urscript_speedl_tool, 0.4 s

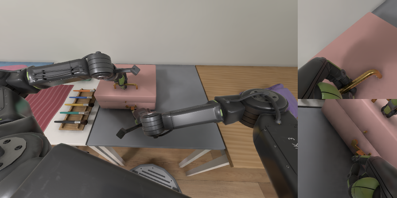R -42 522 250, 0 100 0, -39 0 92, 0, tips 28 83 84, 25 128 112, 5 40 64, -9 37 59, -21 38 54. L -125 403 395, 1 100 0, -3 0 -100, 0, tips 16 -44 123, 24 -51 124, 6 -50 124, -10 -43 56, -22 -42 51. Base. Head 19 52. Camera 535, 0 78 62, 100 0 0

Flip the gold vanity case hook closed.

speedl(in_tool([0.007, 0.014, -0.064, 0.00, 0.00, 0.00]), a=5) # right
rq_move(255) # right
set_thumb([0.000, 0.000, 0.000]) # right
set_index([0.001, -0.004, 0.003]) # right
set_middle([0.000, 0.000, 0.000]) # right
set_ring([0.000, 0.000, 0.000]) # right
set_little([0.000, 0.000, 0.000]) # right
speedl(in_tool([0.000, 0.000, -0.002, 0.00, 0.00, 0.00]), a=5) # left
rq_move(255) # left
set_thumb([0.000, 0.000, 0.000]) # left
set_index([0.000, 0.000, 0.000]) # left
set_middle([0.000, 0.000, 0.000]) # left
set_ring([0.000, 0.000, 0.000]) # left
set_little([0.000, 0.000, 0.000]) # left
set_base([0.000, 0.000, 0.000])
set_head([0.00, 0.00])
